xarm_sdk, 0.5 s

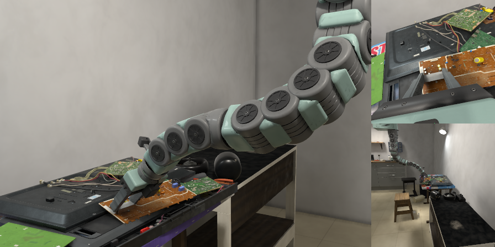R 648 66 758, 69 -14 -71, -21 -98 -1, 54. Base. Camera -75 936 1173, 51 -84 -18, -86 -51 -2
arm.set_servo_cartesian([648.4, 66.0, 757.6, -179.5, -45.0, -12.3])
arm.set_gripper_position(418)
base.move(0.0, 0.0, 0.0)

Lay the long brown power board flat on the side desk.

arm.set_servo_cartesian([643.9, 66.4, 782.0, -179.5, -45.0, -12.2])
arm.set_gripper_position(342)
